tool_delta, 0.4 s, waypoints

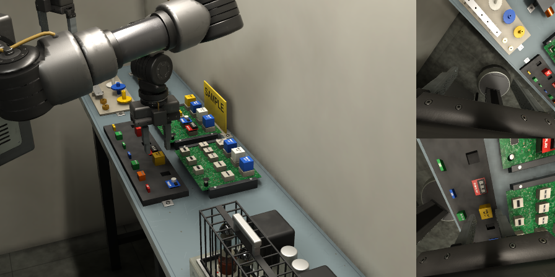R -138 706 1263, 0 100 0, 93 0 36, 40. L -432 533 1611, 0 100 0, 79 0 -61, 110. Base. Camera 1619, -1 48 88, 100 2 0

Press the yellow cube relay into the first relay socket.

R499501526500500500500 L500500500 B500500500
